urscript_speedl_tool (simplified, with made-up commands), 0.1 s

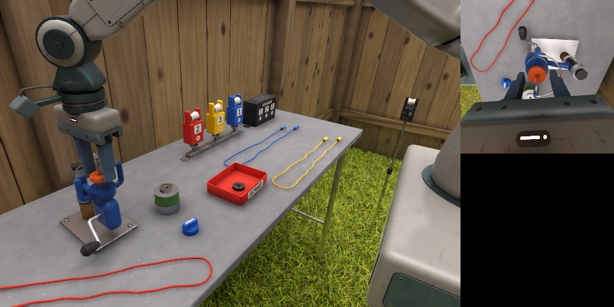R -237 272 460, 1 100 0, -87 0 50, 46. Camera 1181, 1 45 89, 100 -2 0

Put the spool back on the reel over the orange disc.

speedl(in_tool([-0.004, -0.005, -0.154, 0.00, 0.00, 0.00]), a=5)
rq_move(150)
